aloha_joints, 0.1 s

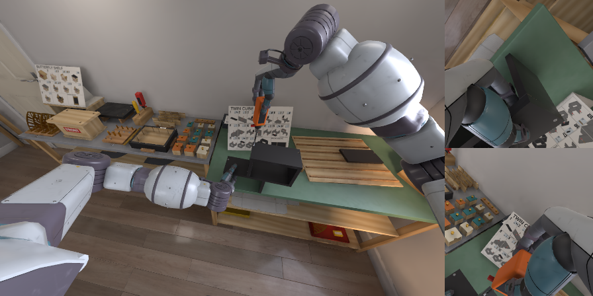R joints 82 35 -52 115 58 -95 45, 652 -43 479, -1 2 -100, 94 34 0, 35, tips 22 28 153, 31 83 155, 6 84 154. L joints 67 40 -101 120 -5 -67 -90, 605 34 121, 96 -27 0, 0 0 100, 10, tips 20 -37 155, 29 -67 153, 6 -68 154. Torso joints 554. Base. Camera 128 14 756, 70 12 -71, 17 -99 0
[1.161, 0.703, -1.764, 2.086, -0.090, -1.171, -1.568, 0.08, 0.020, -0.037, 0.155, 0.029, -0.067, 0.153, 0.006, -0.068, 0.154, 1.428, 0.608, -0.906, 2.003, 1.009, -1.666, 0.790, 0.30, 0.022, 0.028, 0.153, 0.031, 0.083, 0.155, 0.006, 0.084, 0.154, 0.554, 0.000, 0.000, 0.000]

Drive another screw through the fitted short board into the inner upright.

[1.162, 0.703, -1.764, 2.087, -0.090, -1.171, -1.568, 0.00, 0.021, -0.056, 0.150, 0.029, -0.058, 0.150, 0.006, -0.061, 0.151, 1.418, 0.611, -0.911, 2.005, 1.000, -1.658, 0.788, 0.17, 0.027, 0.069, 0.139, 0.029, 0.055, 0.144, 0.006, 0.070, 0.149, 0.553, 0.000, 0.000, 0.000]
